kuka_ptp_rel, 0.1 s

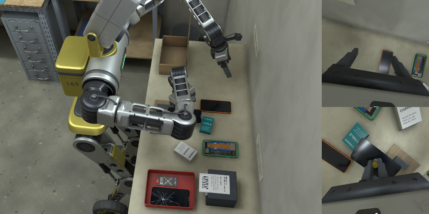R joints 83 6 -103 104 -110 90 -39, 357 13 70, 18 -16 -97, -65 -76 0, 15. L joints 110 44 -116 104 -103 62 -116, 532 200 184, 43 0 -90, 1 -100 0, 95. Torso joints 422. Base. Camera 334 -896 1286, -6 61 -79, 100 10 0

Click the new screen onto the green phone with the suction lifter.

R: PTP_REL {A1 0.49, A2 2.59, A3 -0.08, A4 -1.29, A5 0.06, A6 -1.29, A7 -3.72}
R: GRIP(0.0)
